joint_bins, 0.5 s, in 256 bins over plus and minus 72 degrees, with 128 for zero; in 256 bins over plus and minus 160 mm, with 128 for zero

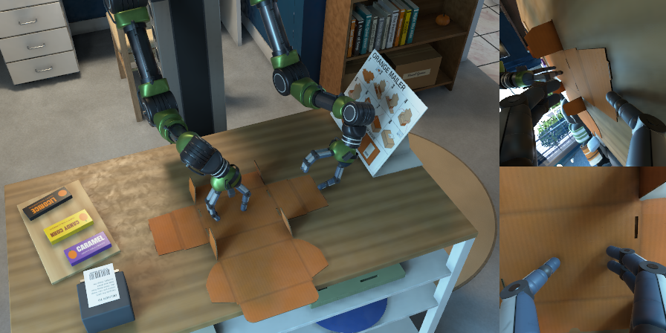R joints -7 29 81 38 -93 99, 670 -86 20, 21 -1 -98, 2 -100 1, 69, tips 0 -43 145, 12 42 147, -12 44 145. L joints 14 26 81 23 -93 -110, 650 197 47, 9 -86 -51, 37 50 -78, 67, tips 0 44 145, 12 -41 147, -12 -41 147. Torso joints 527. Base. Camera 1704 -362 1241, -68 23 -70, 33 94 -2

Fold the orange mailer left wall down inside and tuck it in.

128 128 128 128 128 128 143 128 127 128 128 128 128 128 128 129 127 129 133 128 123 132 112 128 126 129 128 128 128 128 128 128 128 128 128 128
